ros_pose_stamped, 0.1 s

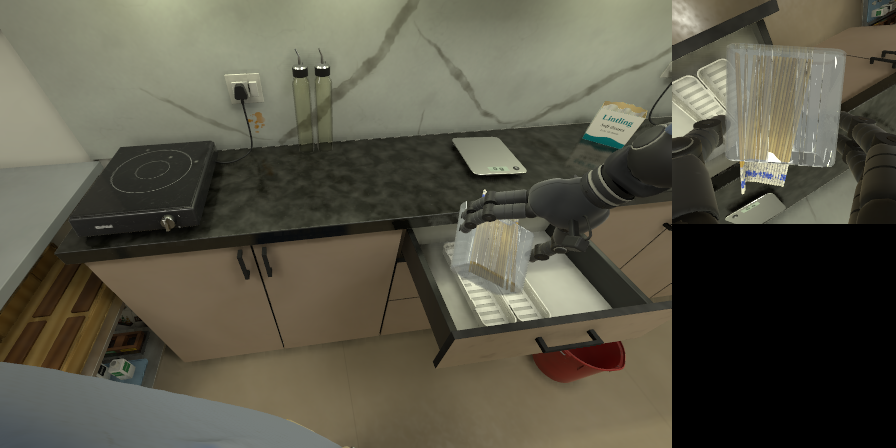R 624 -13 934, 12 42 -90, -26 89 38, 129, tips 0 -79 177, 15 72 178, -15 73 178. Base. Camera 123 40 1362, 58 39 -71, 55 -83 -1
pose: {position: {x: 0.6242, y: -0.0133, z: 0.9343}, orientation: {x: -0.118, y: 0.968, z: 0.205, w: 0.085}}
gripper: {position: 0.1292}
thumb: {thumb_x: 0.0000, thumb_y: -0.0792, thumb_z: 0.1773}
index: {index_x: 0.0152, index_y: 0.0717, index_z: 0.1781}
middle: {middle_x: -0.0152, middle_y: 0.0733, middle_z: 0.1782}
base: {forward: 0.0000, left: 0.0000, turn_left: 0.000}

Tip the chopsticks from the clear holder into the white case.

pose: {position: {x: 0.6240, y: -0.0132, z: 0.9345}, orientation: {x: -0.118, y: 0.968, z: 0.206, w: 0.085}}
gripper: {position: 0.1142}
thumb: {thumb_x: 0.0000, thumb_y: -0.0529, thumb_z: 0.1801}
index: {index_x: 0.0152, index_y: 0.0530, index_z: 0.1795}
middle: {middle_x: -0.0152, middle_y: 0.0527, middle_z: 0.1797}
